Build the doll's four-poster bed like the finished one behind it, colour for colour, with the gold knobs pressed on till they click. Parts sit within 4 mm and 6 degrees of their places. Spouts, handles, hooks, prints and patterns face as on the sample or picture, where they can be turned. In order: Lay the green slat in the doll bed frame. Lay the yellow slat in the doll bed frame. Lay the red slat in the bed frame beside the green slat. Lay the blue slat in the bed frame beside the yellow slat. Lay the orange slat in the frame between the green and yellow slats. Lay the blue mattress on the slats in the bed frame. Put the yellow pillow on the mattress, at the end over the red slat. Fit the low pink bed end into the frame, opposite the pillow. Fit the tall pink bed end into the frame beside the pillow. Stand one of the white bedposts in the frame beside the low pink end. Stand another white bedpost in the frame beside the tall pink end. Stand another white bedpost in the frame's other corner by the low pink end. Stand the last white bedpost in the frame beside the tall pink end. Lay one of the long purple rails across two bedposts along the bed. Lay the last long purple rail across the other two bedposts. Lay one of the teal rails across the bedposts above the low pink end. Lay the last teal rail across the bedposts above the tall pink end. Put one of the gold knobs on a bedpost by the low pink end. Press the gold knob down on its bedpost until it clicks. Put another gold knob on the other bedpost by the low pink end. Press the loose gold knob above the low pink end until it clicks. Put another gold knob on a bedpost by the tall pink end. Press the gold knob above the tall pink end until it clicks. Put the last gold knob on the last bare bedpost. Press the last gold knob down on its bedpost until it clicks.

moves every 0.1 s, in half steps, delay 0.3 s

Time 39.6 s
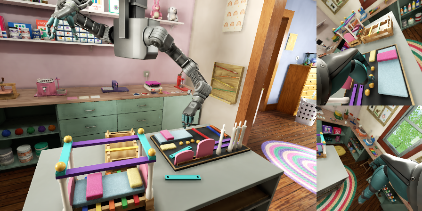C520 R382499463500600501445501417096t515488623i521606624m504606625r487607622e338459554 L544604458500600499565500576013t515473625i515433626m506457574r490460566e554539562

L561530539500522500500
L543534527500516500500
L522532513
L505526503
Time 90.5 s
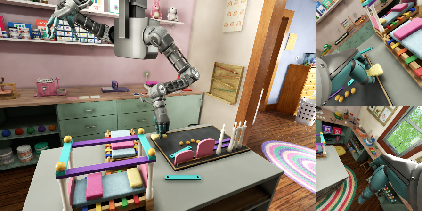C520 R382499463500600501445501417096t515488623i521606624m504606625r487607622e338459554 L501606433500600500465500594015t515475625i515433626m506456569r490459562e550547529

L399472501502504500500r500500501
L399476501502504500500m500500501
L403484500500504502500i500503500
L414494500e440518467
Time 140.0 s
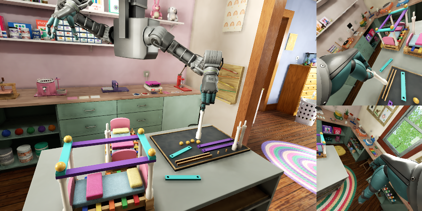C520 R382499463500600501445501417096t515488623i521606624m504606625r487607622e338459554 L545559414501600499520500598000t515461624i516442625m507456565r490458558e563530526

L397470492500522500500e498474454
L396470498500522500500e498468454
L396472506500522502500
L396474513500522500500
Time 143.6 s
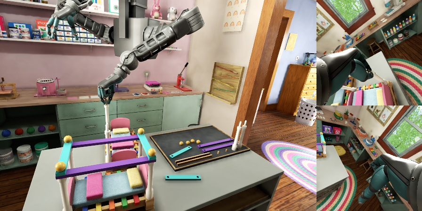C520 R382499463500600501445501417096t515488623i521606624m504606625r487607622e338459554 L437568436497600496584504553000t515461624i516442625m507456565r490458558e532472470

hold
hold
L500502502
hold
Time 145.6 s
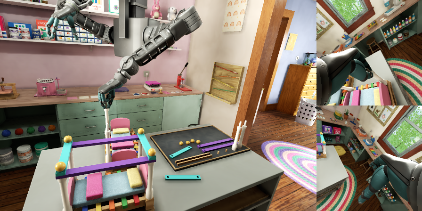C520 R382499463500600501445501417096t515488623i521606624m504606625r487607622e338459554 L436574436497600497585504553000t514460624i516441625m507456565r490458558e529472468

L504520507e497506497
Lt501496499
L500502502
hold
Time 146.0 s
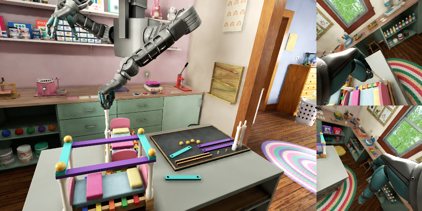C520 R383499463500600501445500417096t515488623i521606624m504606625r487607622e338459554 L436575436496600497585505553000t515461623i516442625m507456565r490458558e528472468

L500502500500500500500
hold
hold
hold
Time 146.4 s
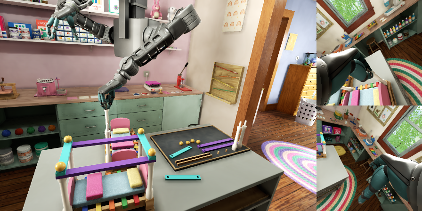C520 R382499463500600501445501417096t515488623i521606624m504606625r487607622e338460554 L436575436497600497585504553000t514461624i516442625m507456565r490458558e527471467

L504502499
Lt501496499i501503499
Lt500499500i500501500
L502500500t500501500i500499500
Lt500504500i499497500
Lt500505500i499495500
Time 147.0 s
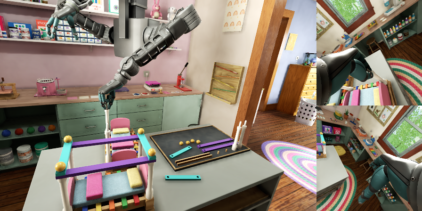C520 R382499463500600501445501417096t515488623i521606624m504606625r487607622e338459554 L437575436497600497585504553000t515461624i516442625m507456565r490458558e527471468

hold
L500496500
L500480500t500503500i500501500m500500502r500501502
L502464500t500503500i500501500m500499504r500501505
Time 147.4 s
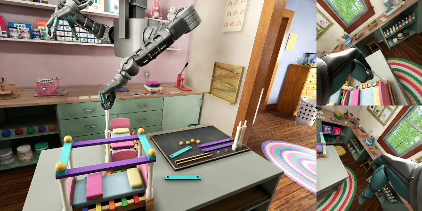C520 R382499463500600501445501417096t515488623i521606624m504606625r487607622e338459554 L437575436497600497585504553003t514465624i515438625m507456565r490458558e528471468

L506456499t501503500i500501500m500500504r500501505
L516458500500498500500t501502501i500499500m499499504r500501505
L539466501500496500500m499500502
L564476501500492498500t500501500m500500502
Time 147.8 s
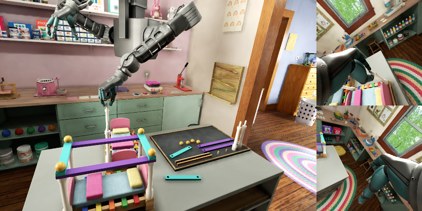C520 R382499463500600501445501417096t515488623i521606624m504606625r487607622e338459554 L437569436497600497584505553007t514468624i515437625m507456568r490459562e528468469

L586484502502490499500m500500502
L600490503502488500500m500500502
L606494502500488500500m500500502
L608498503500488498500
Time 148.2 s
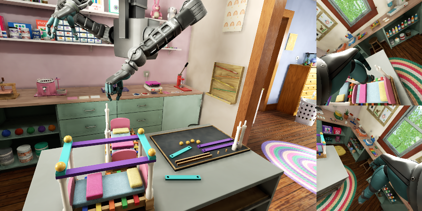C520 R382499463500600501445501417096t515488623i521606624m504606625r487607622e338459554 L448563437497600497582504557009t515470624i515436625m506456571r490460566e535461475

L611498501502486499500m500500502
L611498501502486499500
L611500501500488498500
L611500501500488498500
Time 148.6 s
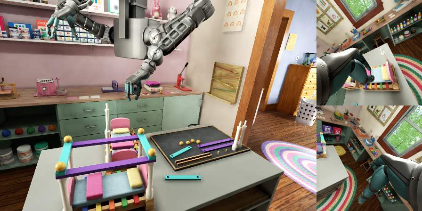C520 R382499463500600501445501417096t515488623i521606624m504606625r487607622e338459554 L471561437497600497577504564009t515470624i515436625m506456573r490460566e547455488

L611502501502486499500
L611502501502486499500
L611504501500488498500
L608504503500488498500
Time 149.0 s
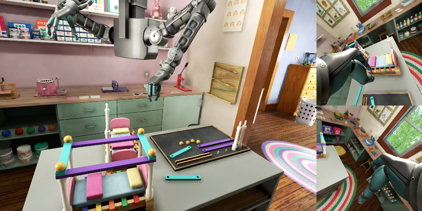C520 R382499463500600501445501417096t515488623i521606624m504606625r487607622e338459554 L495561438497600497570504571009t515470624i515436625m506456574r490460566e550447500

L608506503500488498500
L609506501500488498500
L609508501502486499500
L609508501502486500500
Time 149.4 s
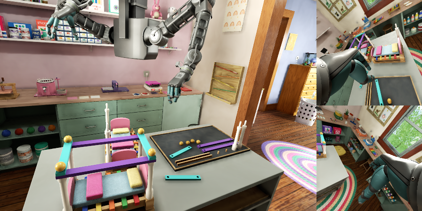C520 R382499463500600501445501417096t515488623i521606624m504606625r487607622e338459554 L519562438498600498563503578009t515470624i515436625m506456574r490460566e550442505

L608510503500488500500
L608512503500488498500
L607512501500488498500
L607512501500488498500
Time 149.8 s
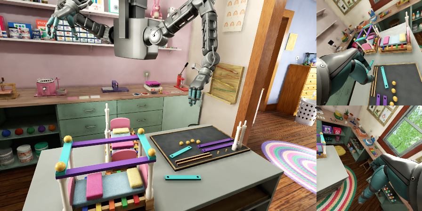C520 R382499463500600501445501417096t515488623i521606624m504606625r487607622e338459554 L543564438498600499555502583009t515470624i515436625m506456574r490460566e550441506

L608514503500486498500
L608514503500486498500
L608514503500488498500
L606514502500488498500
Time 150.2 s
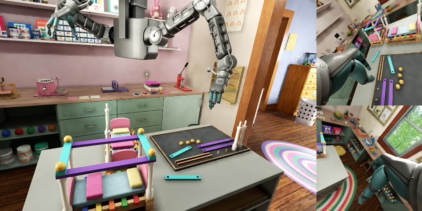C520 R382499463500600501445501417096t515488623i521606624m504606625r487607622e338459554 L567566439499600499548501588009t515470624i515436625m506456574r490460566e553446504

L602518502500488498500
L594524502500490500500
L572530500498492500500
L547534501499494498500
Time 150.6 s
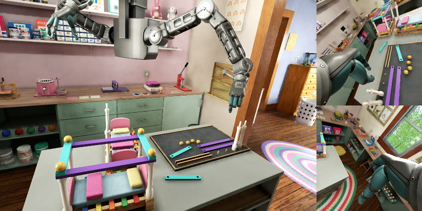C520 R382499463500600501445501417096t515488623i521606624m504606625r487607622e338459554 L591569440500600499539501592009t515470624i515436625m506456574r490460566e557455501

L525532500
L508526500
L502514500
L500506500
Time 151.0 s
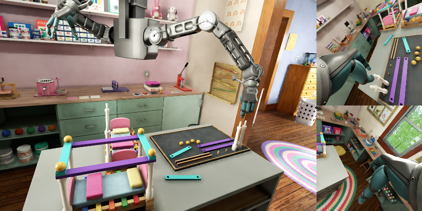C520 R382499463500600501445501417096t515488623i521606624m504606625r487607622e338459554 L605576440500600499534501594009t515470624i515436625m506456574r490460566e561468498

hold
hold
hold
hold
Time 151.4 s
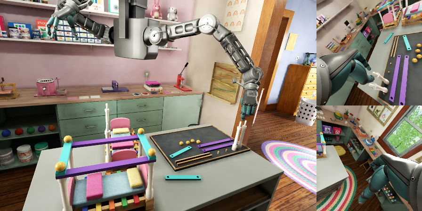C520 R382499463500600501445501417096t515488623i521606624m504606625r487607622e338459554 L605579440500600499534501594009t515470624i515436625m506456574r490460566e561471498

hold
Le509500514
Le516500528
Le517502531
Le516504528
Le516506528
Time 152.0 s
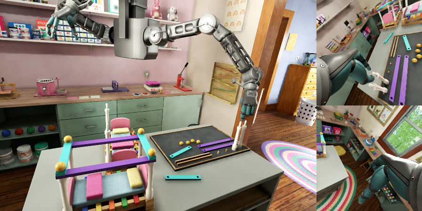C520 R382499463500600501445501417096t515488623i521606624m504606625r487607622e338459554 L605579440500600499534501594009t515470624i515436625m506456574r490460566e562471499

L500500500e515506530
Le515508530
Le515512530
L500500500e514512530
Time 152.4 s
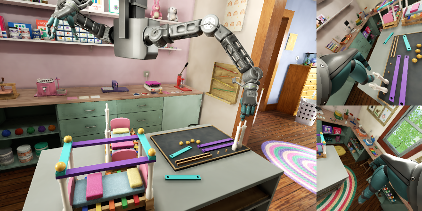C520 R382499463500600501445501417096t515488623i521606624m504606625r487607622e338459554 L605579440500600499534501594009t515470624i515436625m506456574r490460566e566472506

L498500500e514514528
L499500498e512514529
Le512518527
Le512520527
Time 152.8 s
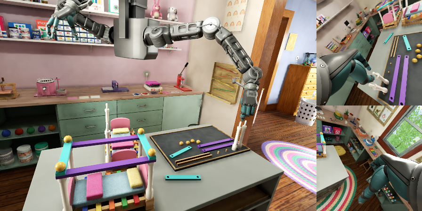C520 R382499463500600501445501417096t515488623i521606624m504606625r487607622e338459554 L605579440500600499534501594009t515470624i515436625m506456574r490460566e569475512

Le509518531
L500500500e510522527
Le509524525
Le508526527
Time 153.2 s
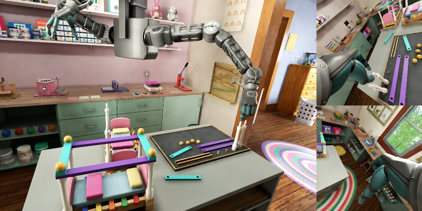C520 R382499463500600501445501417096t515488623i521606624m504606625r487607622e338459554 L605579440500600499534501594009t515470624i515436625m506456574r490460566e572478518

L498500500e508530527
Le506528526
Le506532526
Re500498500 Le503532523
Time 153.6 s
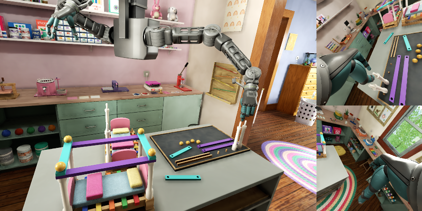C520 R382499463500600501445501417096t515488623i521606624m504606625r487607622e338460554 L605579440500600499534500594009t515470624i515436625m506456574r490460566e574483524

L500500498e501534521
Le502540519
Le499540520
L498500500e498540518
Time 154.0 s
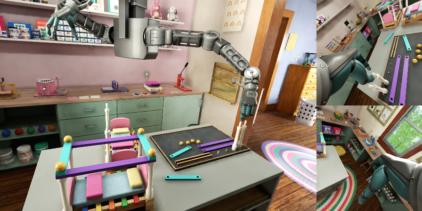C520 R382499463500600501445501417096t515488623i521606624m504606625r487607622e338459554 L605579440500600500533500594009t515470624i515436625m506456574r490460566e575490530

Le496544516
Le495544513
L500498500498500500500e492548515
Le493536511
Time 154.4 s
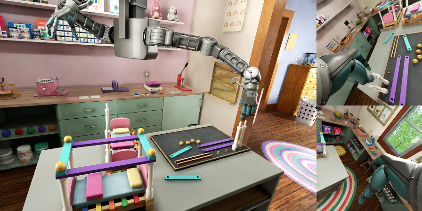C520 R382499463500600501445501417096t515488623i521606624m504606625r487607622e338459554 L605579440500600500533500594009t515470624i515436625m506456574r490460566e574499534

L500500500
hold
hold
hold
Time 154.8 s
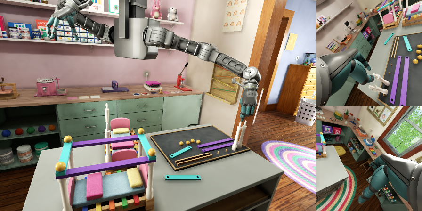C520 R382499463500600501445501417096t515488623i521606624m504606625r487607622e338459554 L605579440500600499533501594009t515470624i515436625m506456574r490460566e573508537

L500510500502502500500
L500518500
L498520500
L498522500
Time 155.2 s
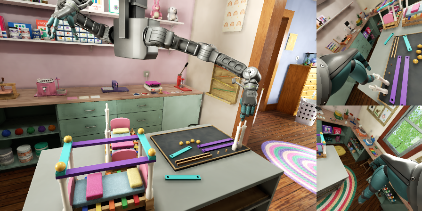C520 R382499463500600501445501417096t515488623i521606624m504606625r487607622e338459554 L605579440500600499533501594009t515470624i515436625m506456574r490460566e573508537

L500524498
L500524500
L500522500
L500520500
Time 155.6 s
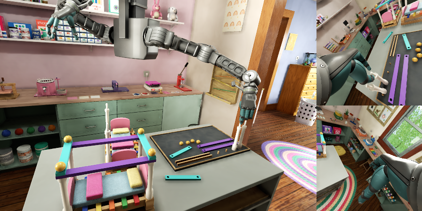C520 R382499463500600501445501417096t515488623i521606624m504606625r487607622e338459554 L605584440500600500534500594009t515470624i515436625m506456574r490460566e572510535

hold
hold
hold
Lt500499500i500502500
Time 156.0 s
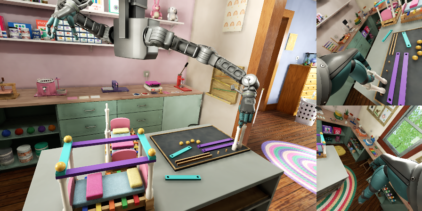C520 R382499463500600501445501417096t515488623i521606624m504606625r487607622e338459554 L605588440500600500534500594009t515470624i515436625m506456574r490460566e572512534

Lt501495499i501506499m500501498r500500498
Lt500499500i500502500m500501500r500500501
Lt500495499i500505499m500500498r500500499
Lt500501500i499500500m500500501r500500501
Lt500496499i500505499m500500499r500499499
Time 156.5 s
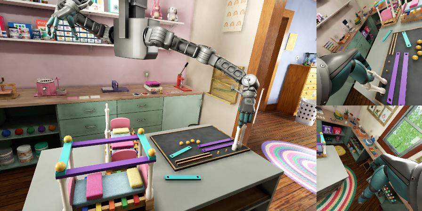C520 R382499463500600501445501417096t515488623i521606624m504606625r487607622e338459554 L605588440500600500534500594005t515468624i516439625m506456573r490460565e572512534

Lt499499501i500503501m500500501r500500501
Lt500499501
Lt500499501
L498502500t500499500i500502499
Lt500495499i501507498m500500499r500500499
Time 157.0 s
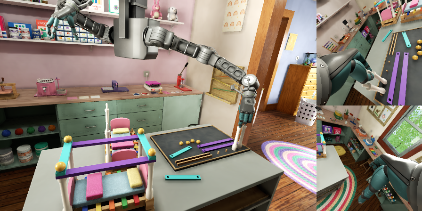C520 R382499463500600501445501417096t515488623i521606624m504606625r487607622e338459554 L605588440500600500534500594000t515465624i516443626m506457573r490460565e572512534

L500500500t500494498i501508498m500500497r500500497
Lt501494498
Lt501493498m500500497r500500497
Lm500500497r500500497
